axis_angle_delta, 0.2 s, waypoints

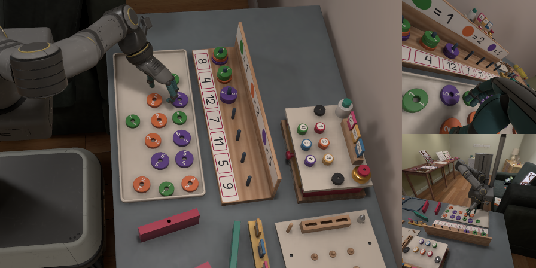R 442 3 52, 1 0 -100, 73 -68 0, 47, tips 13 10 105, 18 69 105, 3 69 105. Base. Camera 385 -813 1226, 10 50 -86, 99 -10 6

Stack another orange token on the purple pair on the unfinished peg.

position: -1.9 0.1 -1.3; rotation: -0.07 0.60 0.80 1.0; gripper: 4.7; thumb: 0.0 -0.1 0.0; index: 0.0 0.1 0.0; middle: 0.0 -0.1 0.0
base: 0.1 0.1 0.0
